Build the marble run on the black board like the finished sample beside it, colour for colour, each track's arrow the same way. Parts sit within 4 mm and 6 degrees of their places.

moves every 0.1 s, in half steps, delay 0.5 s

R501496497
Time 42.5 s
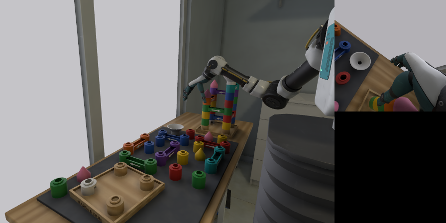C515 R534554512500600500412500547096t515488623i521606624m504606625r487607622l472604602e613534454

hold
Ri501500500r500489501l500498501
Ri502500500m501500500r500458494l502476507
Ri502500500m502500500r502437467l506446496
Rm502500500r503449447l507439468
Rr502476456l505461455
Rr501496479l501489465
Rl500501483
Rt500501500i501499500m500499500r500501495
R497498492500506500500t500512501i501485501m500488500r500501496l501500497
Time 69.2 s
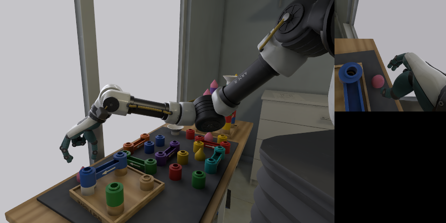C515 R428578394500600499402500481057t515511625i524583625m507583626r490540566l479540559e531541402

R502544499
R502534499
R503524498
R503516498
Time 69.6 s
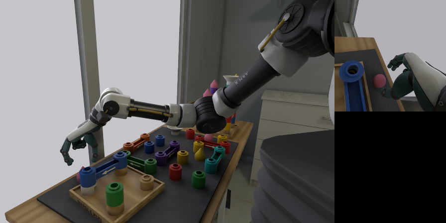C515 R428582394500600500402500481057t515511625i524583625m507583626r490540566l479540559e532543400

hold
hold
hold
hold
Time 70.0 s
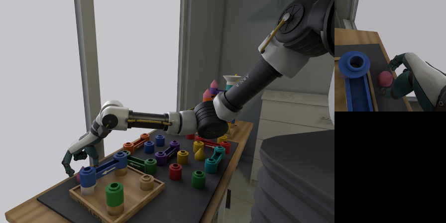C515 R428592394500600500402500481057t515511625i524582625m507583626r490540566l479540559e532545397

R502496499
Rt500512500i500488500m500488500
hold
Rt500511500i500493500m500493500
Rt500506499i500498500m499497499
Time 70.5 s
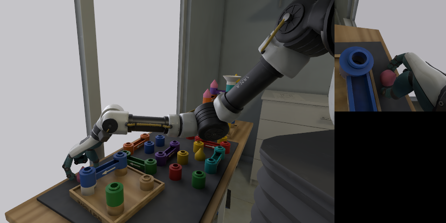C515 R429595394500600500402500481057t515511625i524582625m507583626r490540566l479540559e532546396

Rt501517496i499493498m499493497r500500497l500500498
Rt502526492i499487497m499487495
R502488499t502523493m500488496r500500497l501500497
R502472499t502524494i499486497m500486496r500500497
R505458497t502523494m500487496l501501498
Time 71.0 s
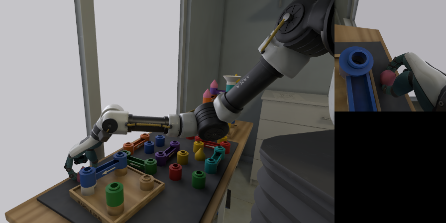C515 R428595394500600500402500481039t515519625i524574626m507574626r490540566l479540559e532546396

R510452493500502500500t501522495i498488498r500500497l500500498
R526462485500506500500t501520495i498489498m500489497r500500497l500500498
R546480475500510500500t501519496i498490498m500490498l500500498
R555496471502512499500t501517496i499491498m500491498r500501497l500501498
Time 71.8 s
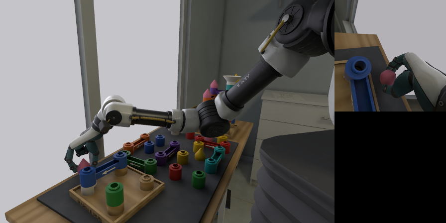C515 R431586392500600500401500483037t515521624i524572625m506573625r490540559l479540554e534545399

Rt506511498m500492497r500502499
Rt507511498i499493499m500491497
Rt507513498
R505492497t507514497i498492498m499490497e504494499
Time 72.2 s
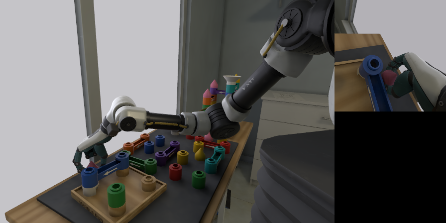C515 R439587388500600500401500489037t512521624i524572626m506574626r490541557l478541552e542547401

R505476497i498491498e504480499
R505458497e505464497
R503444498t502517496e503454498
R502440499501502502500t500520495i499490498e500450500
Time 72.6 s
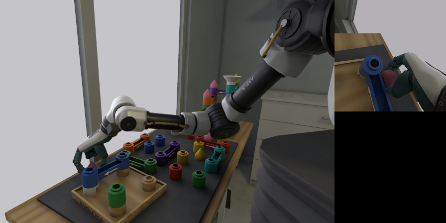C515 R439587388500600500401500489037t512521624i524573625m507574625r490543556l478542551e542547402

R500446500i499489498m501491498e499452498
R500454500t499521495e501454497
R500456500t499520495e499454496
R501454497e499454498
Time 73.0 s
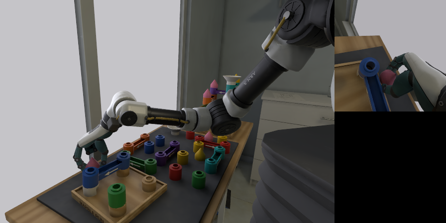C515 R440581387500600500401500489037t518520624i523572625m506572625r490543556l478542551e543544401

R501456497e499456498
R503458498t500518496i499490498e501456497
R503456498e502454499
R502456499m500491497e500452500
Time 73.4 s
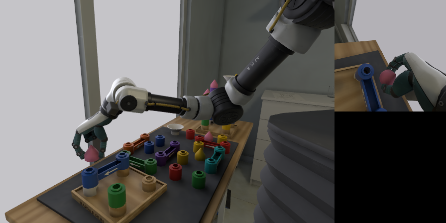C515 R439571388500600500401500490037t517521624i523572625m506572625r490543556l478542551e543535401

R502462499t500517496i499491498e501456497
R502476499e501468497
Rm500492498
hold
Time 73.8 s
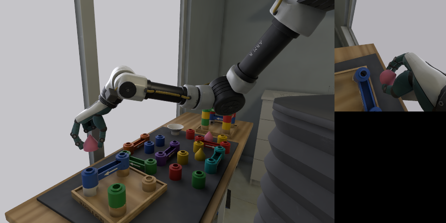C515 R439563388500600500401500490037t516521624i524572625m507573625r490543556l478542551e543526400

hold
hold
hold
hold
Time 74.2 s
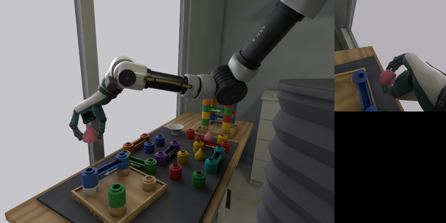C515 R439556388500600500401500490037t515520624i524572625m507572625r490543556l478542551e543518399

R501494497 B501503493
B502510481
B505518465
B507525451
B509531439
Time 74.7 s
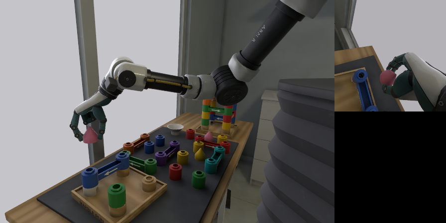C515 R440557388500600500401500490037t515520624i524572625m507573625r490543556l478542551e543518399

B510536430
B512539425
B512539423
B512539424
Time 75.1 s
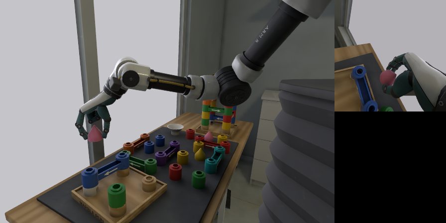C515 R443557392500600500400500495037t515520624i524572625m507573625r490543556l478542551e547518397

B511536429
B510532437
B508526448
B505520460
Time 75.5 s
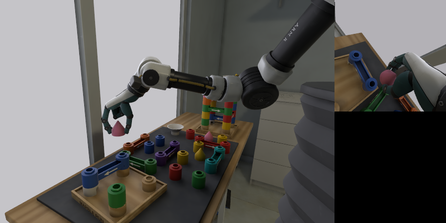C515 R460557402500600500401499514037t515520624i524572625m507573625r490543556l478542551e563518389

B503512476
hold
hold
hold
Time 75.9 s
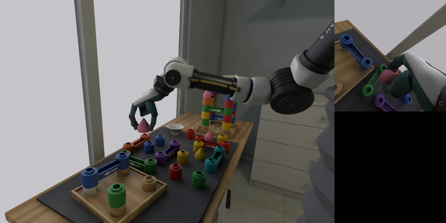C515 R479557410500600501406499533037t515520624i524572625m507573625r490543556l478542551e578518377

hold
hold
hold
hold
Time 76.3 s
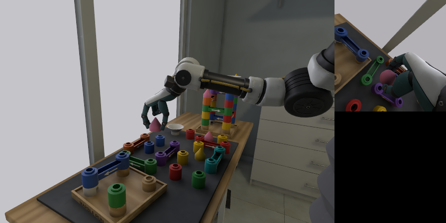C515 R487557413500600500409500541037t515520624i524572625m507573625r490543556l478542551e583518371

hold
hold
hold
hold
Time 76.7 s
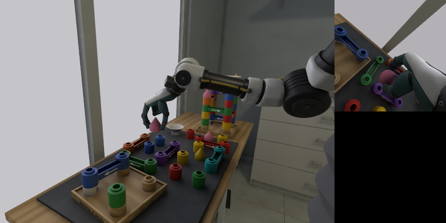C515 R487557413500600500409500541037t515520624i524572625m507573625r490543556l478542551e583518371

R506504487500502500500
R514514474500504500500
R528532455500510500500
R538546441500514500500
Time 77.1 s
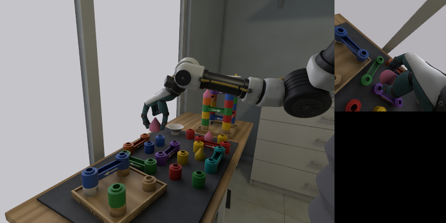C515 R487557413500600500409500541037t515520624i524572625m507573625r490543556l478542551e583518371

R546556429500516500500
R549558425500516500500
R549558425500516500500
R549560425500516500500
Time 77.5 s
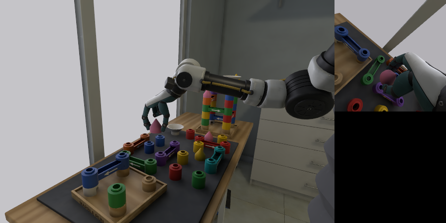C515 R488558411500600500409500542037t515520624i524572625m507573625r490543556l478542551e584519370

R545558430500516500500
R541552435499516498500
R531538449499512498500
R520526465
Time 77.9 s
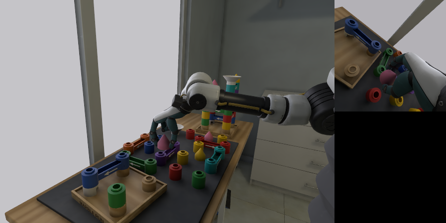C515 R497569399500600500414500551037t515520624i524572625m507573625r490543556l478542551e593526358

R509512485500502500500
R503504493
Rt502517497m500491497
hold
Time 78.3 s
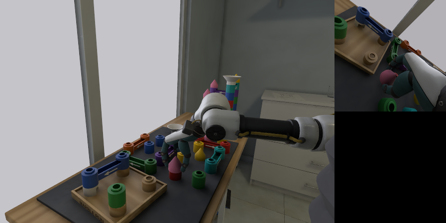C515 R506581385500600500420500560037t515520624i524572625m507573625r490543556l478542551e600531342

hold
hold
hold
R497496499
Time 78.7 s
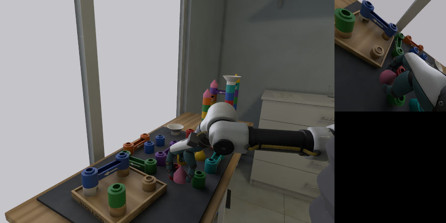C515 R509584380500600500422500563037t515520624i524572625m507573625r490543556l478542551e603532336

hold
Rm500492498
Rt500517497
hold
Rt500516497
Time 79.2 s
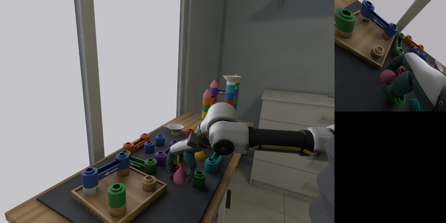C515 R509584380500600500422500562037t516520624i524572625m507572625r490543556l478542551e603532336

R497512499
R496538501502500499500t501515497i498493499m499493498
R497550499503500498500
R497540499m500493498
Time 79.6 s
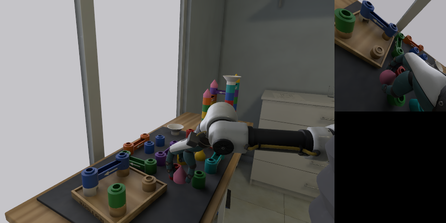C515 R509584380500600500422500562037t516520624i524572625m507572625r490543556l478542551e602532336

R499524498
R499514498
R501508497
hold
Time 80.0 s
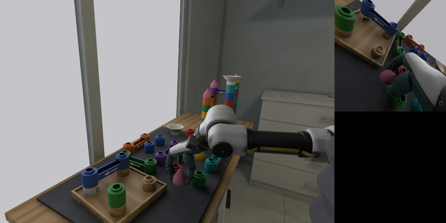C515 R508588380500600500422500562037t515520625i524572625m507572625r490543556l478542551e601532336

R499498498
hold
hold
Rt500507499i500496499m500497499
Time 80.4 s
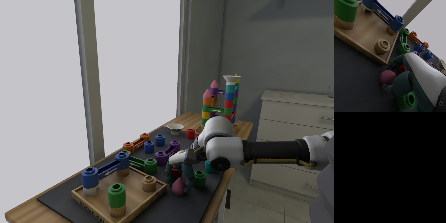C515 R508594381501600501422500562037t515520625i523572625m507572625r490543556l478542551e599533334

Rt499500500i500499500m500499500
Rt500498500i500502500m500502500
Rt500496500i499505500m500504500
Rt501491500i500511500m500510500r500499502l500499501
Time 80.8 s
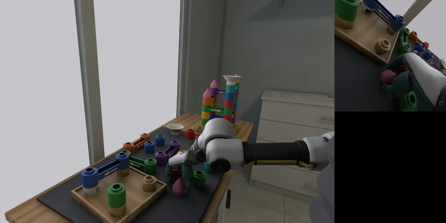C515 R508595381501600501422500562037t515520625i523572625m507572625r490543556l478542551e599533334

Rt500492500i500508500r500497503l501498505
Rt500496500m500505500r500498506l500499503
Rr500499504l501498504
Rr500500503l501498503
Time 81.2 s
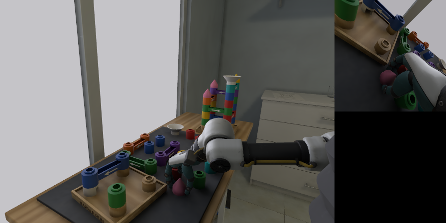C515 R508595381501600501422500562040t515518625i523573625m507573626r490543556l478542551e599533334

Rr500500502
Rr500500502l500500502
Rr500500502
R499488498r500500502l500500501
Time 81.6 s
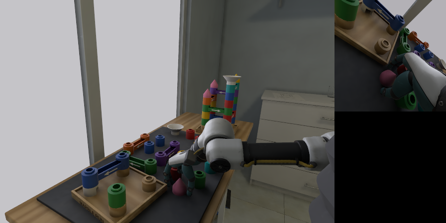C515 R508595381501600501422500562057t515510625i523582625m507583626r490540559l478540554e599533334

R499470498r500500502l500500502
R500448500
R501432502
R510430522
R522442555
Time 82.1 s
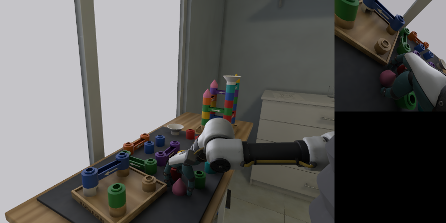C515 R508595381501600501422500562057t515511625i523582625m507583626r490540564l479539558e599533334

R535460585500502500500
R542476599498504501500
R543484606498506501500
R542488607500506500500
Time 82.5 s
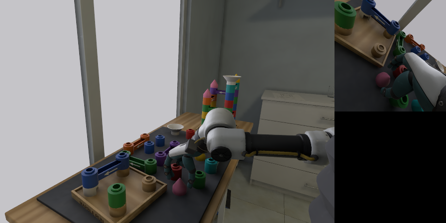C515 R508586381501600501422500562057t515511625i523582625m507583626r490540566l479539560e601532336

R540492608500508500500
R540496608500508500500
R540498611500510500500
R540500611500510500500
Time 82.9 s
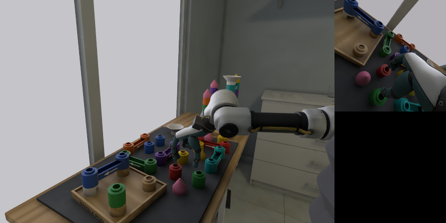C515 R514578395500600501423500563057t515511625i523582625m507583626r490540566l479539560e609524355

R537502607500512500500
R534504602502512499500
R526504583503510501500
R518502560501506502500
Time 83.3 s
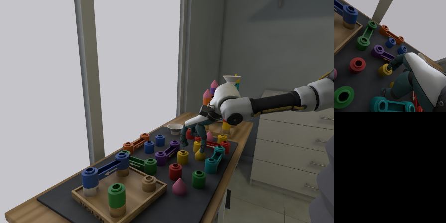C515 R523577417500600500426500567057t515511625i523582625m507583626r490540566l479539560e615509374

R510500534500504500500
hold
hold
hold
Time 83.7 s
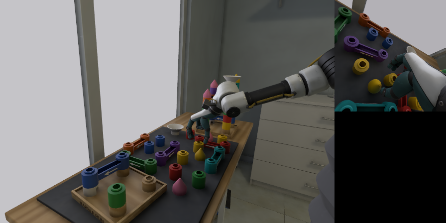C515 R530578439500600500431501573057t515511625i523582625m507583626r490540566l479539560e613501383

R501496497
R501500497
R498514501
R496532501
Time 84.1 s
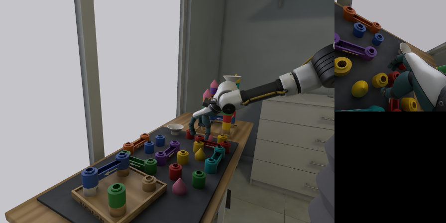C515 R533578448500600499434500575057t515511625i523582625m507583626r490540566l479539560e610501384

R496542501
R499542498
R501534497
R499524496
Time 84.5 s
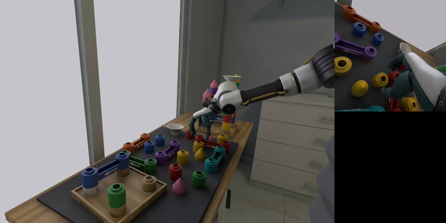C515 R533579448500600500434500575057t515511625i523582625m507583626r490540566l479539560e610501384

R498514497
R499506498
hold
R501498497
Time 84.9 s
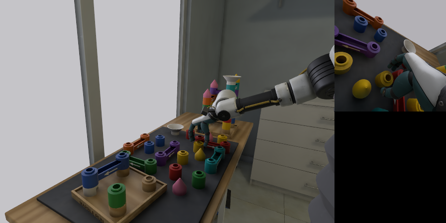C515 R533587448500600499434501575057t515511625i523582625m507583626r490540566l479539560e605508380

hold
hold
hold
hold
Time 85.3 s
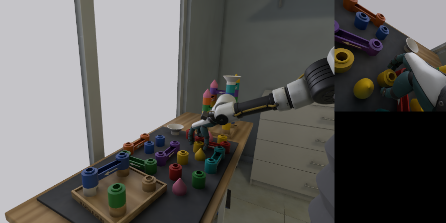C515 R532591448500600500434500575057t515511625i523582625m507583626r490540566l479539560e602511378

R501496497
hold
hold
R501496497
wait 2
Rt500511500i501488500m500488500
hold
Rt500511500i500493500m500494500
Rt500504500i500496500m500497500
Rt501508498i499495499m499495498l500500499
Rt501516496i499490498m499490497r500500497l501500497
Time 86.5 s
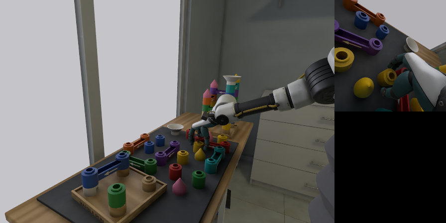C515 R533591448500600500434500575057t515511625i523582625m507583626r490540566l479539560e602511378

R499486498t502520494i499489497m499490496
R499468498t501517496i499491498m500492498l501501497
R492452491t501517496i499490498m500491498r500500497l501500497
R476444478t501516497
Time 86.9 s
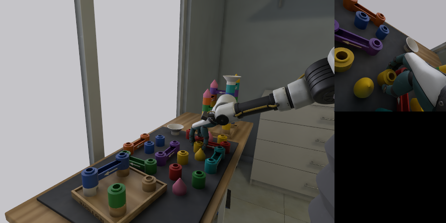C515 R533591448500600500434500575038t515520625i524573626m507573626r490540566l479539560e602511378

R452444457t500515497i498492499r500500497l500500498
R432448437t500514498m500492498r499500497l500500498
R420458419t500513498i499493499m500493498l500501498
R416464409t500512498i499494499m501494498r500501498l500501498
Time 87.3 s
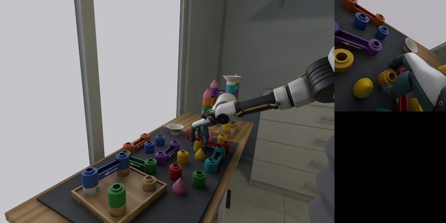C515 R533588448500600500434500575035t515521624i524571625m506571625r491540563l479539557e604509379

R420470404t500510498i499495499m501495499r500501498
R425474401t500508499i499496499m500496499l500501499
R430478398t500507499i499497499r499501499
R432482394m500497499r499502500l500501500
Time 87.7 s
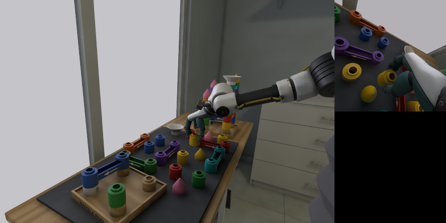C515 R525578441500600500434500575035t515521624i524571626m506571625r491540559l479539554e606507380

R436486392t500507499
R441488388t500508499r500501501l500500501
R446490389t500509498i500496499m500496498
R451492393r500500499l500500499
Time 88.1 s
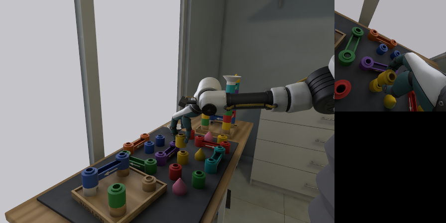C515 R509573423500600500434500575036t515520625i524571626m506571626r490541557l479540552e599517371

R460494411t500510498m500495499
R471494435t501512498i499494499m500494499r500501499
R485496462t501515497i499493499m500492498r500501499
R495498484
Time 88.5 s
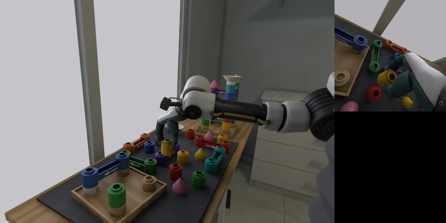C515 R496570402500600500434500575036t515520625i524571625m506571626r490542557l478541552e587528353

Rm500493498
Rt501513498i499494499
Rt501512498m500494498l500501500
R498498497t501511498i499495499
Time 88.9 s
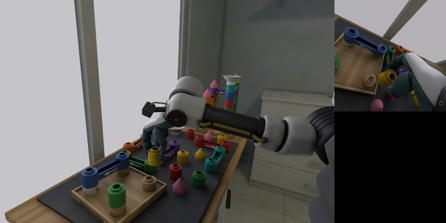C515 R488569384500600500434500575036t514520624i524571625m506571625r490542557l478541551e578533335

R492510491t501510498
R486524486m500495498
R485532484i499496499m500495499
R487534484
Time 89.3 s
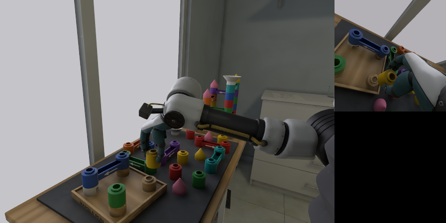C515 R487569382500600500434500575035t514521624i524570625m506571625r490543556l478541551e577533333

R492528491t501511498i499495499
R497522495t501512498m500494498
R500514500
R502510499
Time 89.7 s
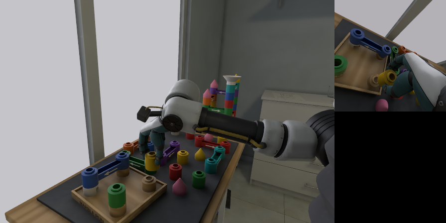C515 R486571381500600500434500575035t515520624i524570625m506571625r490543556l478542551e576533332

R502508499t500511498
R501506497
R501502497
hold
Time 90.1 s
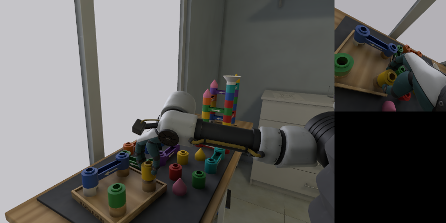C515 R484578379500600500434501575035t515520624i524571625m507571626r490543556l478542551e574533330

hold
hold
hold
R499500498
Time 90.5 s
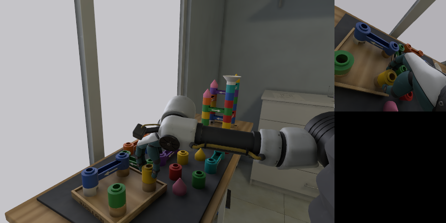C515 R484580379500600500434500575035t515520624i524571625m507571625r490543556l478542551e574533330

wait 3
Rt500506499i500497499m500497499
Rt500499500i500499500m500499500
Rt500498500i500502500m500502500
Rt500496500i500505500m500504500
Rt500491500i500512500m500512500r500499502l500499501
Rr500500504l501498504
Rt500496500m500507500r500499505l501499503
Rr500499503l501498505
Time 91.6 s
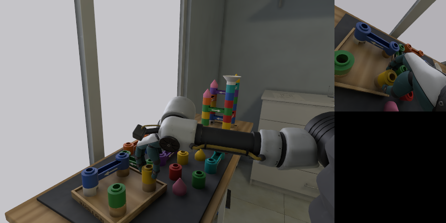C515 R484580379500600500434500575036t515519624i524570625m506571625r490543556l478542551e574533330

Rr500497504l500500503
Rl500500503
Rr500499503l500500502
Rr500500502
